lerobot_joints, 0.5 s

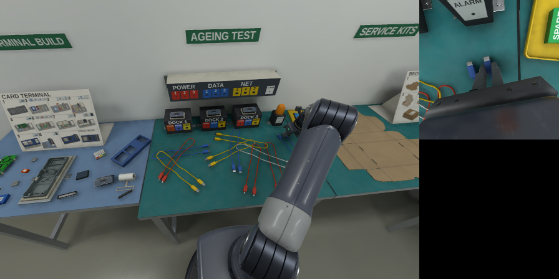R joints 38 60 54 19 54 -59, 602 -355 15, 34 6 -94, 18 -98 0, 14. Torso joints 429. Base. Head -6 47. Camera 20 144 654, 68 -7 -73, -10 -99 0
{"j1.pos": 38.3, "j2.pos": 60.2, "j3.pos": 54.2, "j4.pos": 18.7, "j5.pos": 53.6, "j6.pos": -58.5, "grip.pos": 13, "t1.pos": 429.0, "forward.pos": 0.0, "left.pos": 0.0, "turn_left.pos": 0.0, "pan.pos": -6.0, "tilt.pos": 47.0}

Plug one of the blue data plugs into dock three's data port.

{"j1.pos": 37.5, "j2.pos": 57.0, "j3.pos": 55.1, "j4.pos": 18.0, "j5.pos": 55.8, "j6.pos": -56.6, "grip.pos": 0, "t1.pos": 428.9, "forward.pos": -0.2, "left.pos": -0.2, "turn_left.pos": 0.0, "pan.pos": -5.9, "tilt.pos": 47.0}
